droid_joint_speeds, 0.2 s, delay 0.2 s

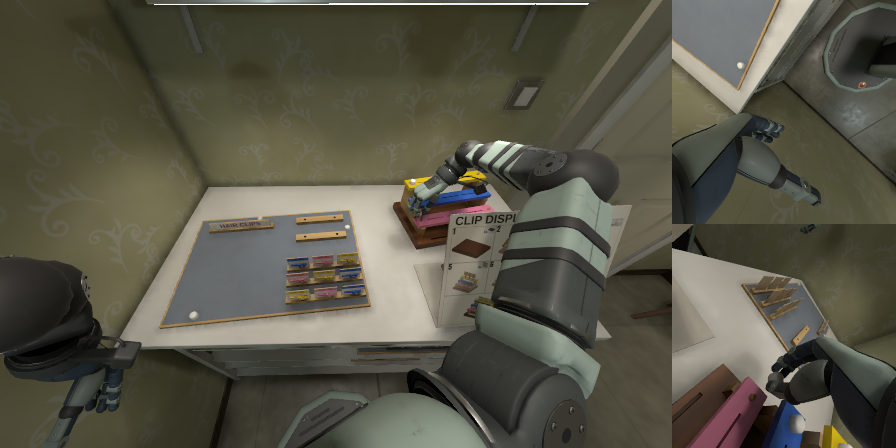R joints 136 53 -5 63 -8 -77 -112, 461 -488 123, 0 0 -100, 20 98 0, 12, tips 13 28 105, 20 50 105, 5 54 105, -8 35 50. L joints 162 23 41 133 70 -51 -32, 265 248 226, -71 44 -55, -62 0 79, 81, tips 13 10 103, 18 -89 104, 3 -90 105, -11 -90 102. Torso joints 713. Base. Head -26 47. Camera 125 -37 606, 61 -29 -73, -43 -90 0

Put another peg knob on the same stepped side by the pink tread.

[-0.15, 0.06, 0.09, -0.05, -0.03, 0.03, -0.01, 1.00, 0.000, 0.000, 0.000, 0.000, 0.000, 0.000, 0.000, 0.000, 0.000, 0.000, 0.005, -0.005, 0.00, 0.00, 0.00, 0.01, 0.00, 0.00, 0.01, 0.00, 0.000, 0.000, 0.000, 0.000, 0.000, 0.000, 0.000, 0.000, 0.000, 0.000, 0.000, 0.000, 0.000, 0.000, 0.000, 0.00, 0.00, 0.00]
